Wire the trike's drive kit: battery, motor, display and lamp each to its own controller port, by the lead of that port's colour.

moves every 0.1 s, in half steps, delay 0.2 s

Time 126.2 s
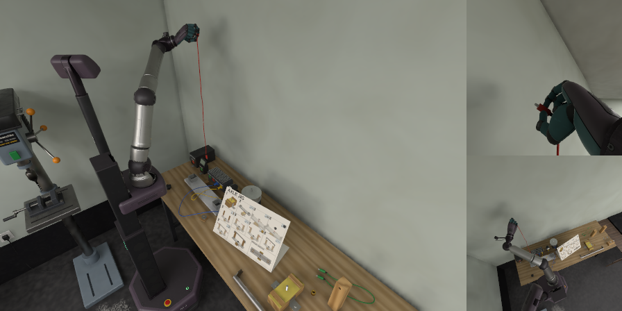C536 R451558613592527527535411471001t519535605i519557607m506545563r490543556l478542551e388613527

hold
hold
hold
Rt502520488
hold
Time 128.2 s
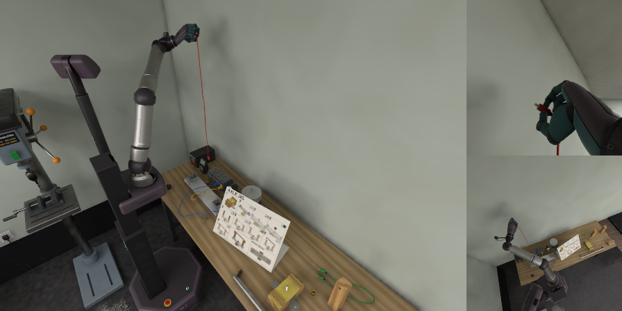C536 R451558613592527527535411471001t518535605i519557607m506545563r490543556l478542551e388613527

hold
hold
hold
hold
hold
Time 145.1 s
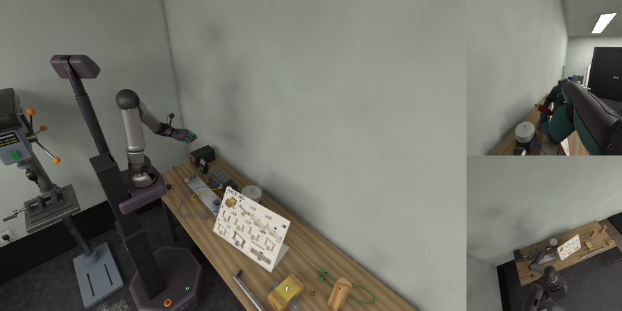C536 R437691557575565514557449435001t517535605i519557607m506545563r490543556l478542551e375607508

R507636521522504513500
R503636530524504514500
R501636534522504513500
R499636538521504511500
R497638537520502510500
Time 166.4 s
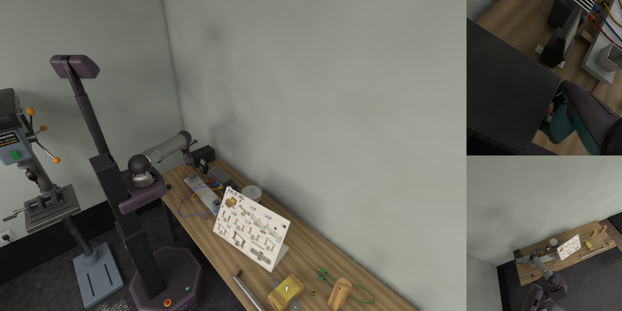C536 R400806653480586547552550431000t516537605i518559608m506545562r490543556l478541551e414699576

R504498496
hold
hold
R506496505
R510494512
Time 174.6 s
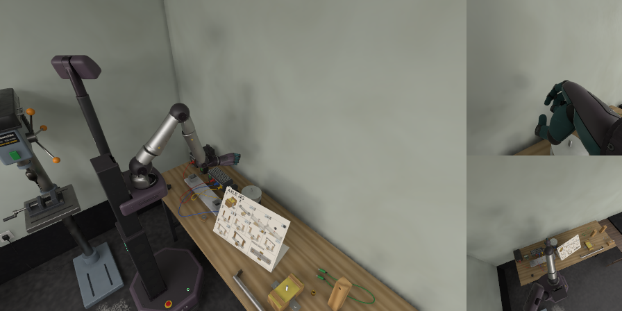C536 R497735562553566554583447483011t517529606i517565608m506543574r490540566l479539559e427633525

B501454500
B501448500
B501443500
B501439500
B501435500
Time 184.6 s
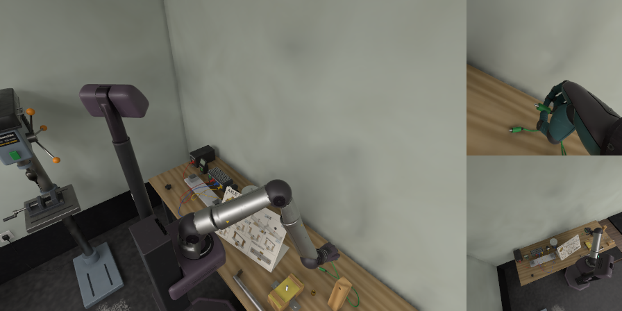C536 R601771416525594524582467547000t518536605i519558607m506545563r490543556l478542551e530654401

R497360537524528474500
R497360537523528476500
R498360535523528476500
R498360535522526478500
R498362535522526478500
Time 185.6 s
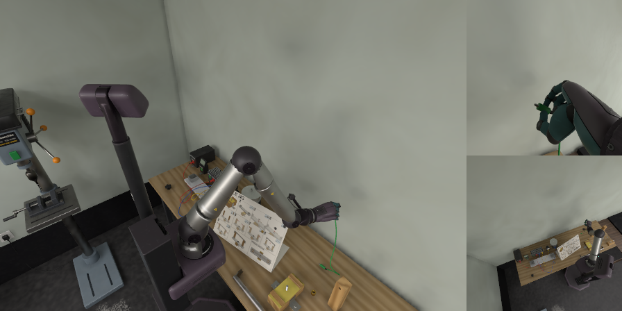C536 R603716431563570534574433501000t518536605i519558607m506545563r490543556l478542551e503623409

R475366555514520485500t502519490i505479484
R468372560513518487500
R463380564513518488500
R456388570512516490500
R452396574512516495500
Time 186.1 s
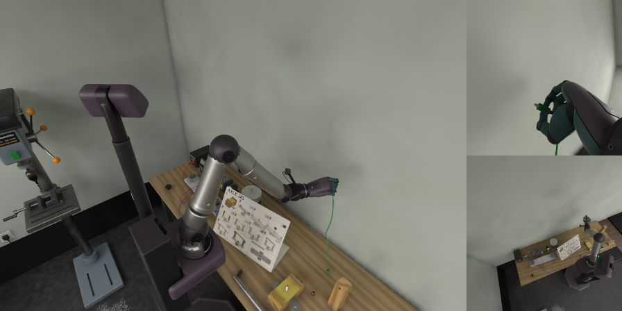C536 R599685442577556530563425480001t518536605i518558607m506545563r490543556l478542551e485614412

R447402579513514497500
R445408582513512500500
R444410581513510502500
R444410581513510506500
R442410580513508509500
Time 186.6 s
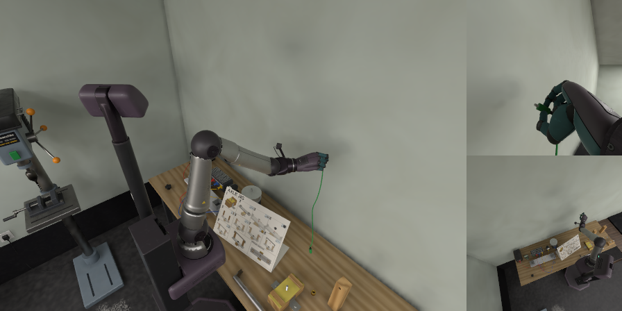C536 R590664458582551526557424467001t518536605i518557607m506545563r490543556l478542551e471610411

R443410579515508510500
R443410579515506510500
R446412576515506510500
R449414571515506510500
R453420562513506509500
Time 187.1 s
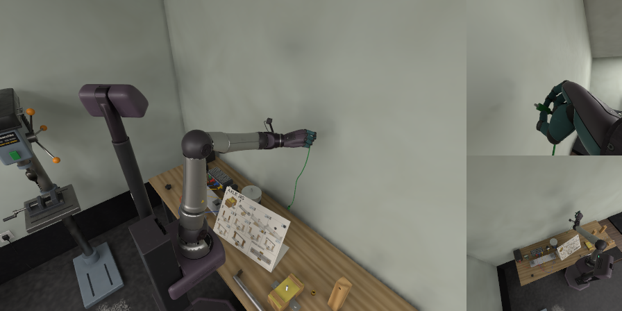C536 R580647473582552525558430458001t518535605i518557607m506545563r490543556l478542551e465609410

R461428552512506508500
R467440544511504505500
R474452534509504504500
R479464525
R486476515504502502500
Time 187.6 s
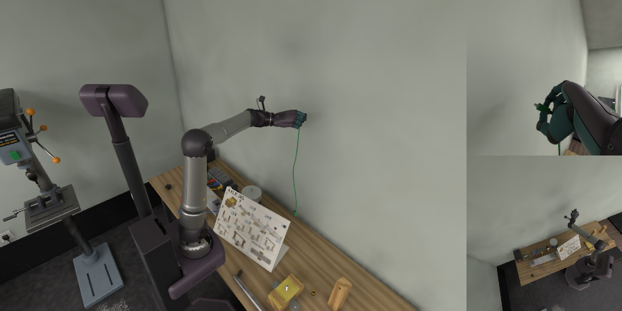C536 R570630488579555527560439448001t518535605i518557607m506545563r490543556l478542551e465609412

R491486509
hold
hold
hold
hold
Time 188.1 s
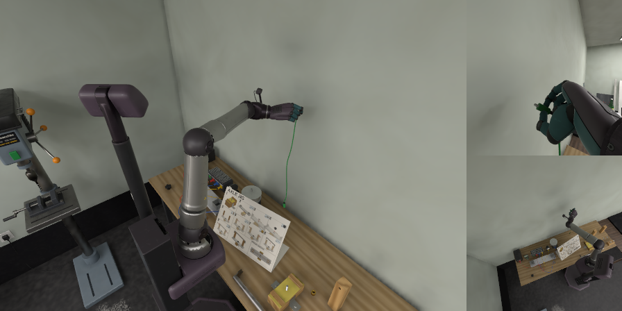C536 R567626492579555527560441446001t518535605i518557607m506545563r490543556l478542551e465610414

hold
R499498493
R500498491
hold
R500498491
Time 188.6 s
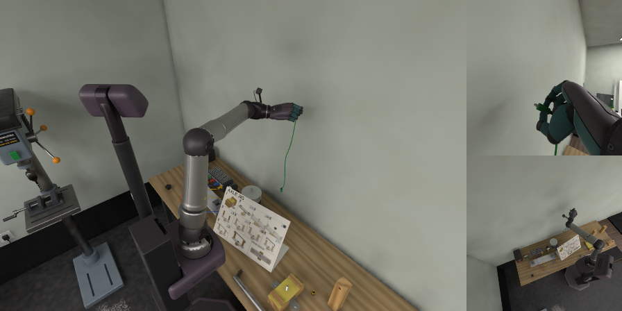C536 R567625492579555528560441446001t518535605i518557607m506545563r490543556l478542551e465610414

hold
hold
hold
hold
hold
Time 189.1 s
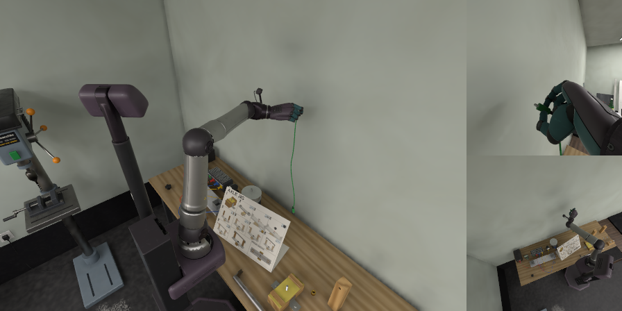C536 R567625492579555528560441446001t518535605i518557607m506545563r490543556l478542551e465609414

hold
hold
hold
hold
Rt501519490i505479483
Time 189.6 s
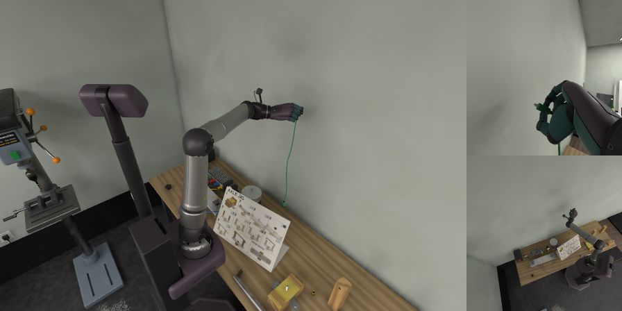C536 R567625492579555528560441446001t518535605i518557607m506545563r490543556l478542551e465609414

hold
hold
hold
hold
hold
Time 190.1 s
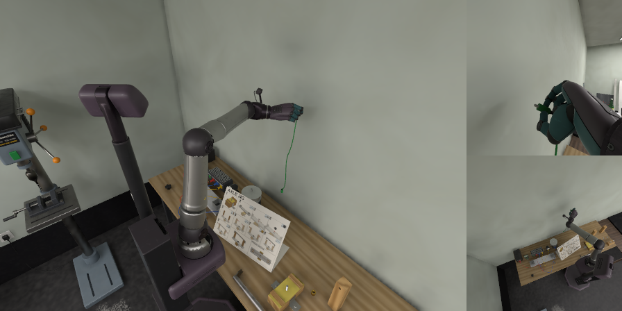C536 R567625492579555528560441446001t517535605i519557607m506545563r490543556l478542551e465609414

hold
hold
hold
hold
hold
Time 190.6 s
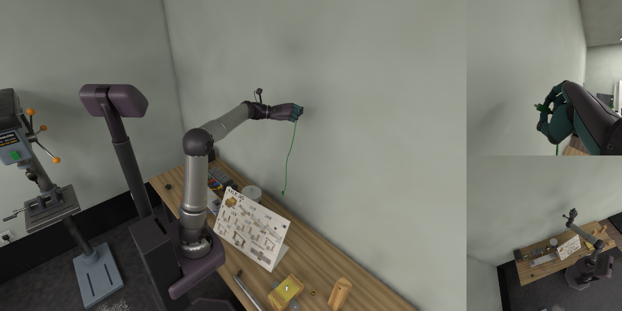C536 R567625492579555528560441446001t517535605i519557607m506545563r490543556l478542551e465609414

hold
hold
hold
hold
hold
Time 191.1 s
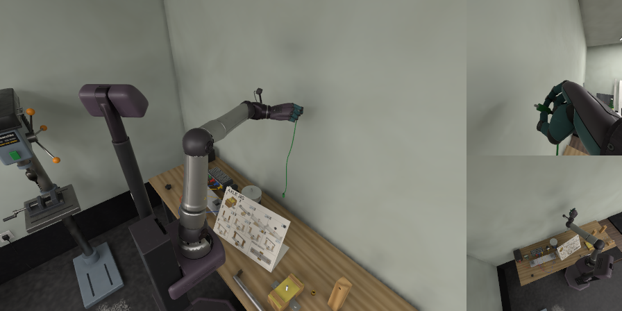C536 R567625492579555528560441446001t517535605i519557607m506545563r490543556l478542551e465609414

hold
hold
hold
hold
hold
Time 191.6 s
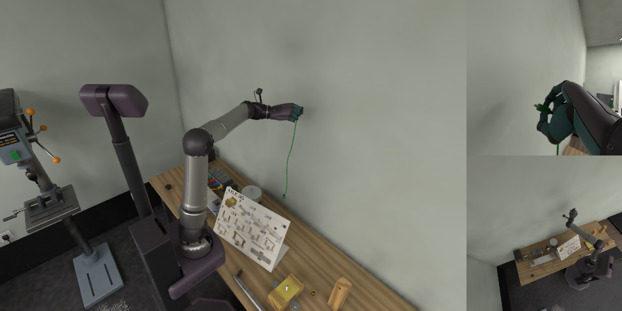C536 R567625492579555528560441446001t517535605i519557607m506545563r490543556l478542551e465609414

hold
hold
hold
hold
hold
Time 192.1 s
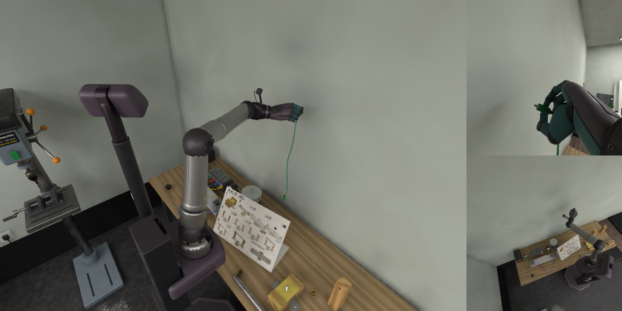C536 R567625492579555528560441446001t517535605i519557607m506545563r490543556l478542551e465609414

hold
hold
hold
hold
hold
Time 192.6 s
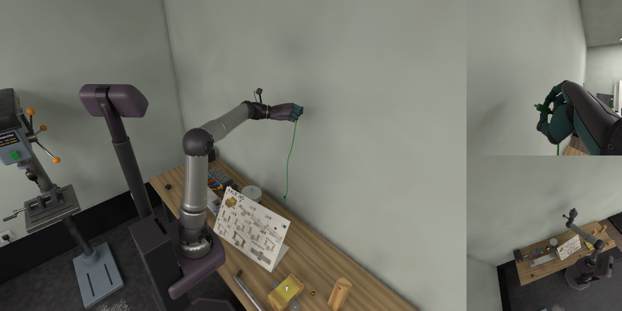C536 R567625492579555528560441446001t517535606i519557607m506545563r490543556l478542551e465609414

hold
hold
hold
hold
hold
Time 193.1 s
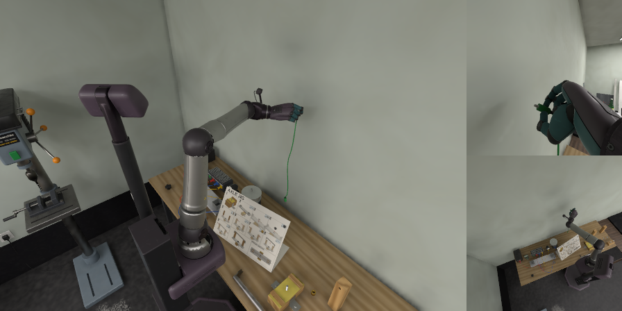C536 R567625492579555528560441446001t517535606i519557607m506545563r490543556l478542551e465609414

hold
hold
hold
hold
hold
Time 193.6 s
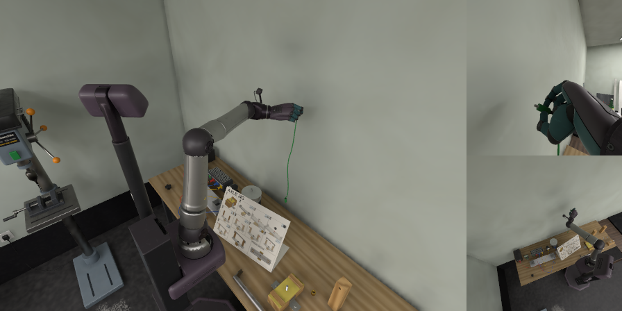C536 R567625492579555528560441446001t517535606i519557607m506545563r490543556l478542551e465609414

hold
hold
hold
hold
Rt503519490
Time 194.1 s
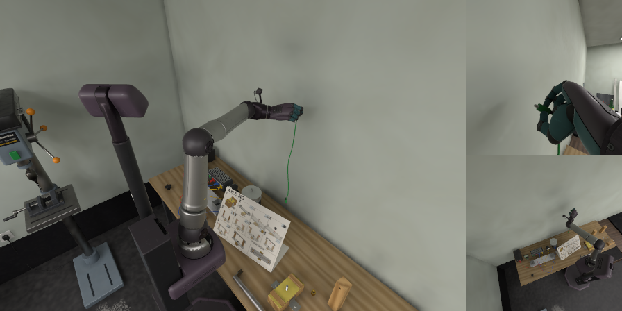C536 R567625492579555528560441446001t517535606i519557607m506545563r490543556l478542551e465609414

hold
hold
hold
hold
hold
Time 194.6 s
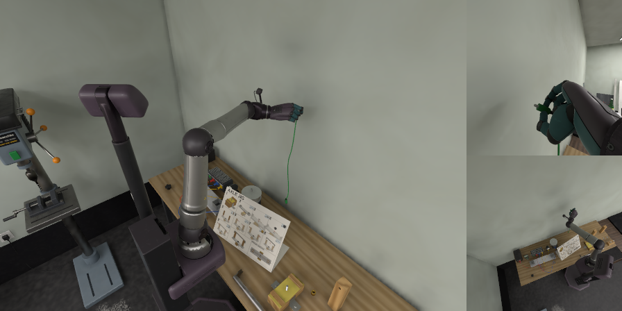C536 R567625492579555528560441446001t518535606i519557607m506545563r490543556l478542551e465609414

hold
hold
hold
hold
hold
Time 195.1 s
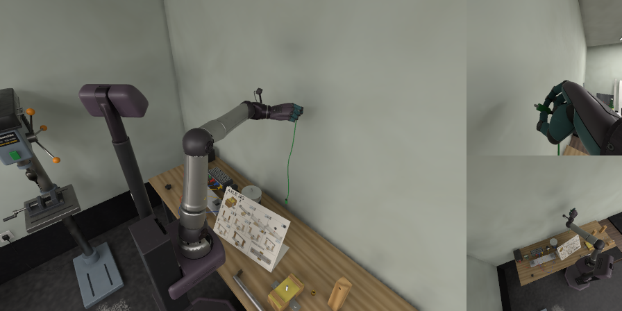C536 R567625492579555528560441446001t518535606i519557607m506545563r490543556l478542551e465609414

hold
hold
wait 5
B500502500
B500507500
B500515500
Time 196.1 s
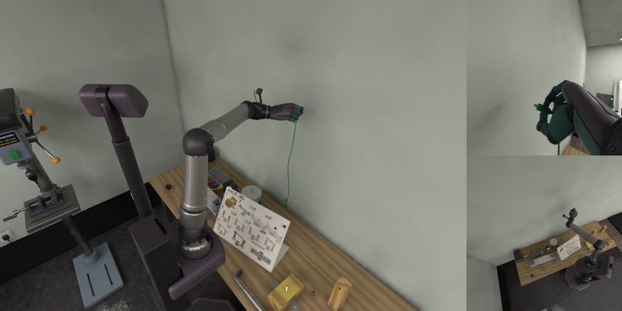C536 R567625492579555528560441446001t518535606i519557607m506545563r490543556l478542551e465609414

B500523500
B500530500
B499536500
B499542500
B499548500
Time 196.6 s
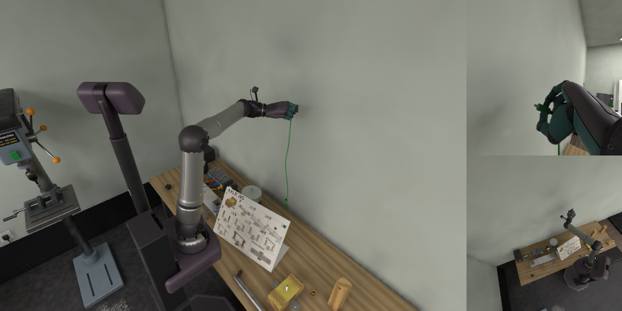C536 R562625499579555528560441446001t518535606i519557607m506545563r490543556l478542551e459609421

B500553501
B500558501
B499562500
B499564500
B499566500
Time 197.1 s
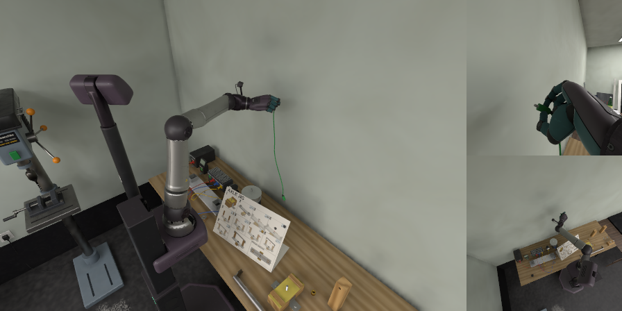C536 R547625517579555528560441446001t518535606i519557607m506545563r490543556l478542551e443609442

B499568500
B499569500
B499569501
B499567501
B500565500
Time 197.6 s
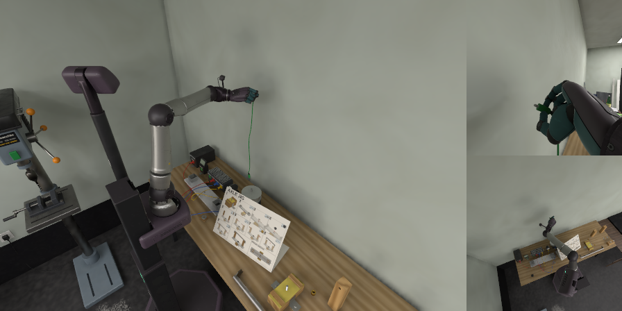C536 R522625548579555528560441446001t518535606i519557607m506545563r490543556l478542551e420609470

R501498494502500501500 B500563500
B499560500
B499555500
B499550500
B500545500
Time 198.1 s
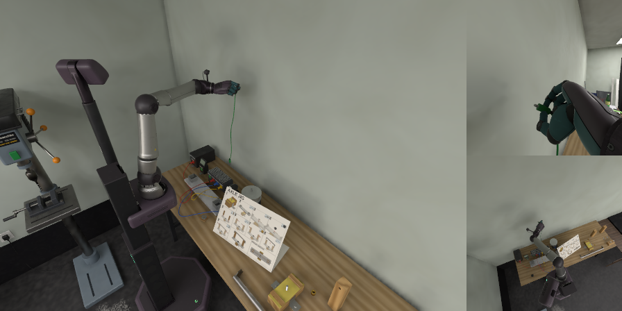C536 R500626576579555528560442446001t518535606i519557607m506545563r490543556l478542551e398609498

B500539500
B500533500
B499526500
B499518500
B500511501
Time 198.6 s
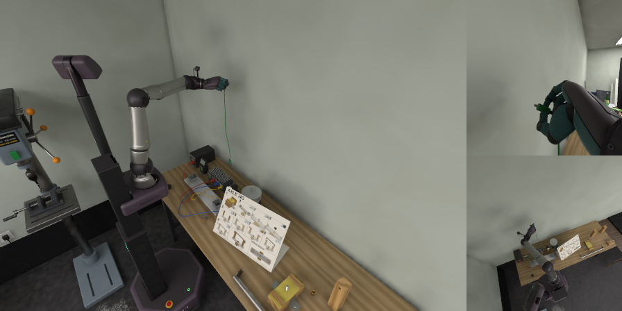C536 R485626594579555528560442446001t518535606i519557607m506545563r490543556l478542551e383609516

hold
hold
hold
hold
hold
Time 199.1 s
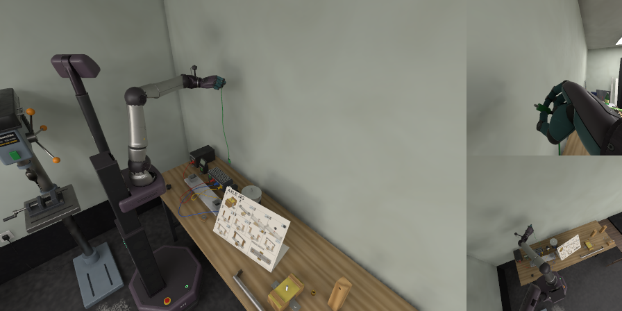C536 R482625599578555528561442446001t518535606i519557607m506545563r490543556l478542551e380609520

hold
hold
hold
hold
hold
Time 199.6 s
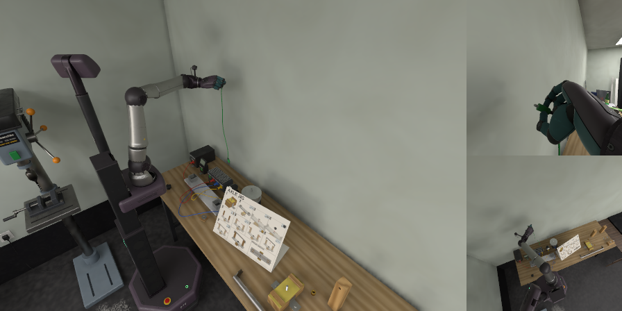C536 R481625599578555528561442446001t518535606i519557607m506545563r490543556l478542551e380609520

hold
hold
hold
hold
hold
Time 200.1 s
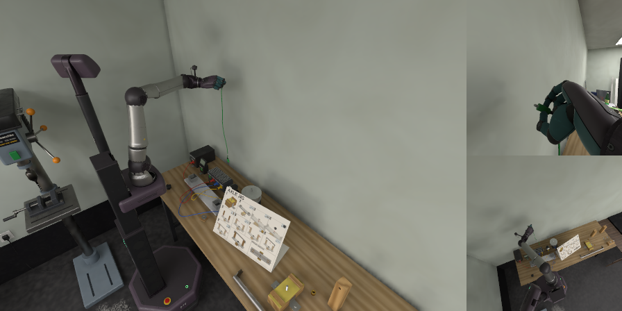C536 R481625599578555528561442446001t518535606i519557607m506545563r490543556l478542551e380609520

hold
hold
hold
hold
hold
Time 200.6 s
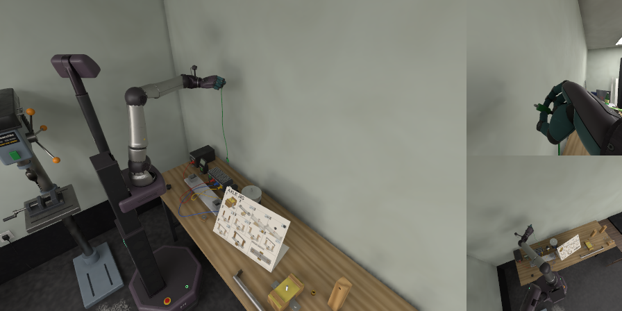C536 R481625599578555528561442446001t518535606i519557607m506545563r490543556l478542551e380609520

hold
hold
hold
hold
hold
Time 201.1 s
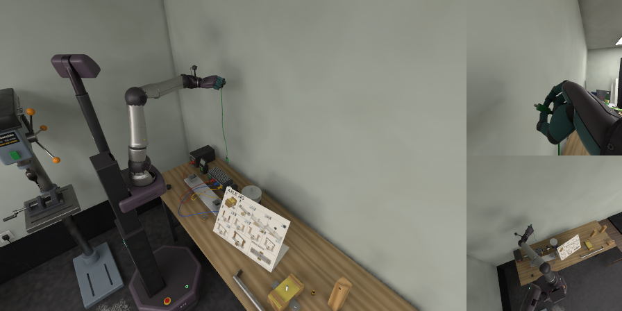C536 R481625599578555528561442446001t518535606i519557607m506545563r490543556l478542551e380609520

hold
hold
hold
hold
hold
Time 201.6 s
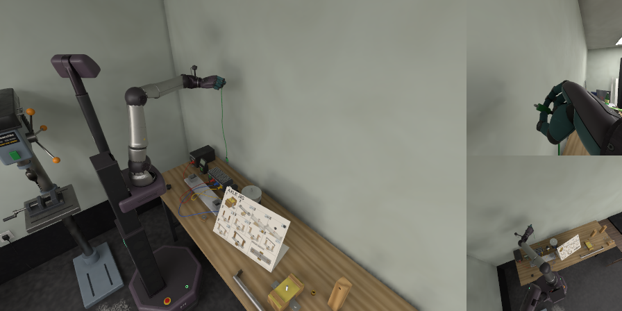C536 R481625599578555528561442446001t518535606i519557607m506545563r490543556l478542551e380609520

hold
hold
hold
hold
hold
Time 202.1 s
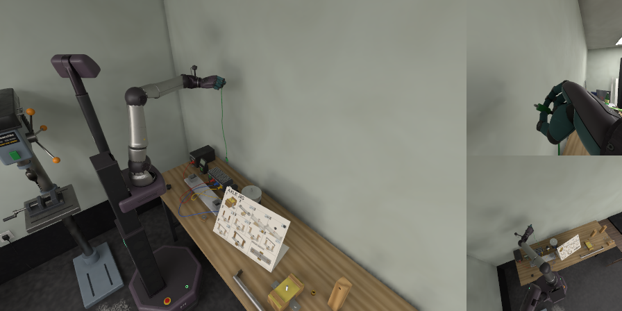C536 R481625599578555528561442446001t518535606i519557607m506545563r490543556l478542551e380609520

hold
hold
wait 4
R496498496
R492498498502500501500
R485498499503500504500
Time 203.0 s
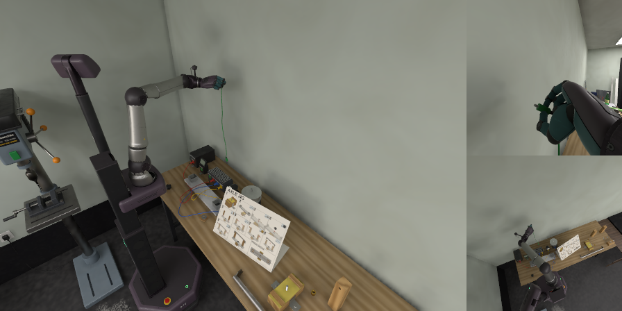C536 R481625599578555528561442446001t518535606i519557607m506545563r490543556l478542551e380609520

R475498501504500504500
R465502503507500508500
R457506505509500509500
R447512507512500513500
R439518510513500515500
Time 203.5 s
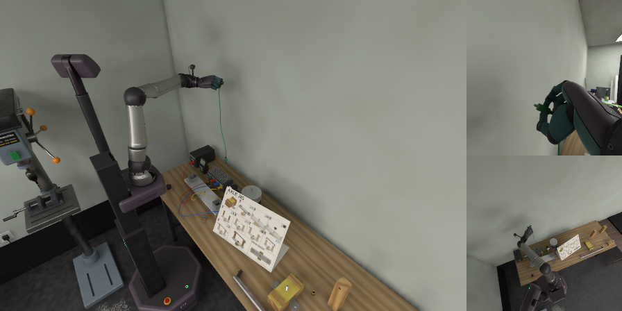C536 R478626599577556529562444445001t518535606i519557607m506545563r490543556l478542551e379609519

R428524511514500516500
R420530512515502519500
R408536514519502521500
R400542517520500523500
R390546519521500524500
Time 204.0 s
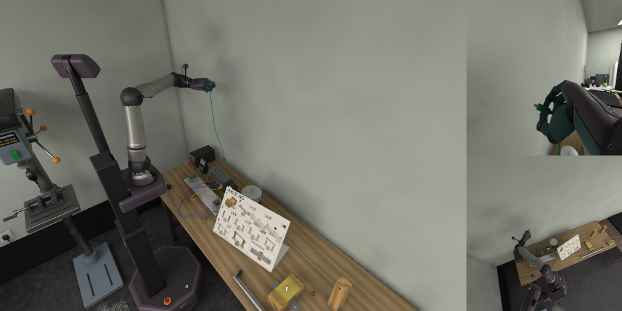C536 R465630602571561535567456440001t518535606i519557607m506545563r490543556l478542551e376608517

R382546521521500524500
R373548521522502527500
R368550523522502527500
R365550524524502528500
R365550524522500527500
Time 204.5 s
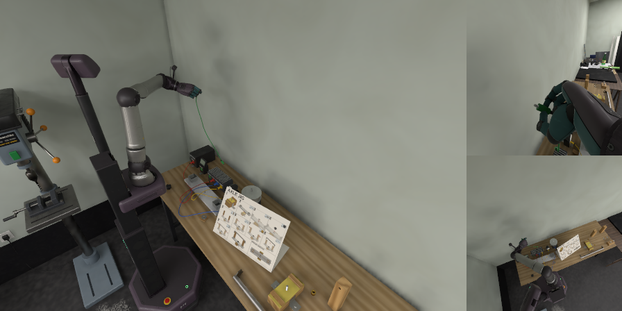C536 R439640608560566545572479434001t518535606i519557607m506545563r490543556l478542551e373608515

R365550524522500527500
R365550524522500527500
R364552526525500526500
R366552527525502526500
R366552527523500525500
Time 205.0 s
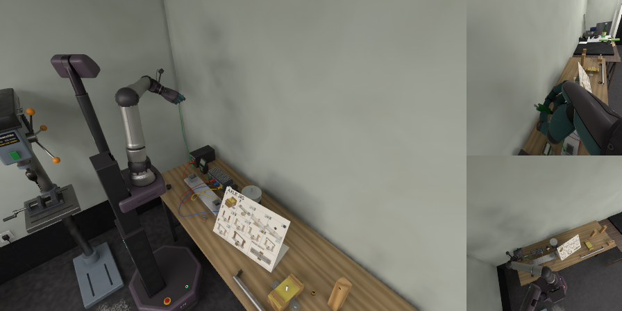C536 R411651614548568556573504432001t518535606i519557607m506545563r490543556l478542551e372608515

R367552525521500524500
R370552522518500522500
R379552518515500519500
R393550513511498514500
R407548507508498511500
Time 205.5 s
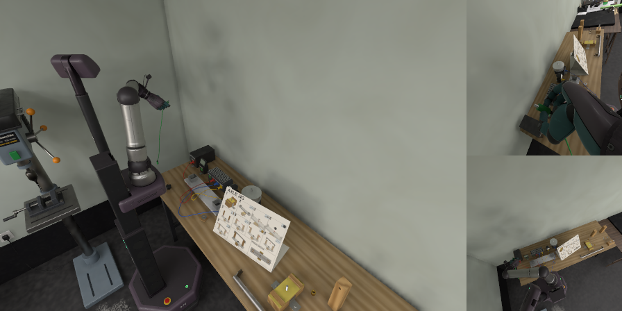C536 R384662620538565566570526434001t518535606i519557607m506545563r490543556l478542551e371609521

R424546500t503519491i505479483
R439544492502498501500
R456544485499496497500
R470544479496496494500
R486544470491496491500
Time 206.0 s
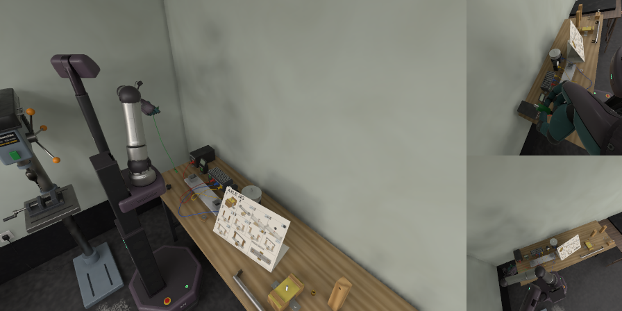C536 R367671622534564569569533436001t518535606i519557607m506545563r490543556l478542551e370611528

R500544464488496487500
R517548457486494484500
R534552450485494481500t503520489
R553556439483494480500
R565560432481496479500
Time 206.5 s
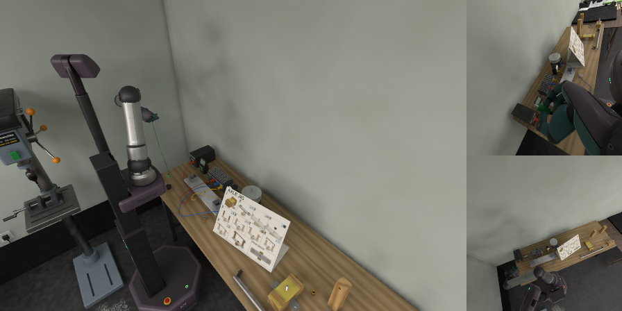C536 R365681616537565566574522437001t518535606i519557607m506545563r490543556l478542551e369611530

R577564427483496480500
R581568424483498480500
R586568422485498481500
R589570421486500484500
R589572420489504486500
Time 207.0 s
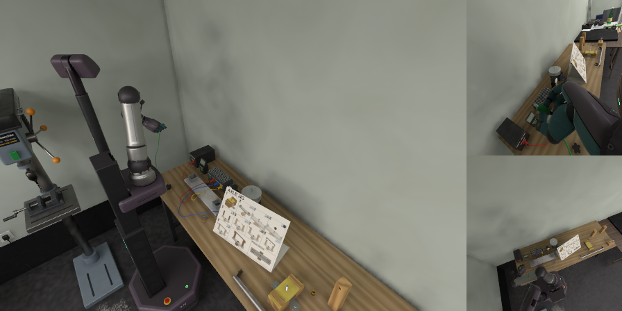C536 R379695602544567560578504437001t519534606i519557607m506545563r490543556l478542551e370610526

R589574421490506488500
R588580428491508491500
R584584435493510492500
R582592443496514496500
R578596452497516496500
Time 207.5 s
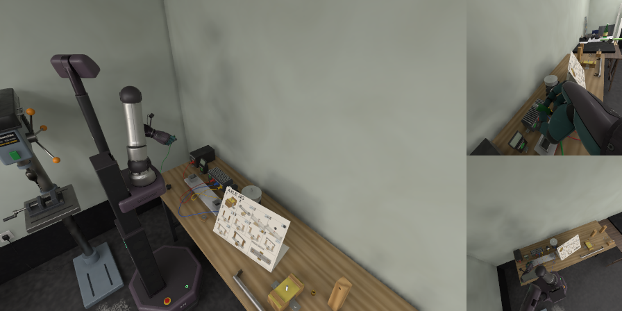C536 R398710587552567553576492436001t519534606i519556607m506545563r490543556l478542551e371610527

R574598459498518499500
R570600468498518499500e530556605
R568600471498518499500
R565602477500518500500
R563602478500518500500
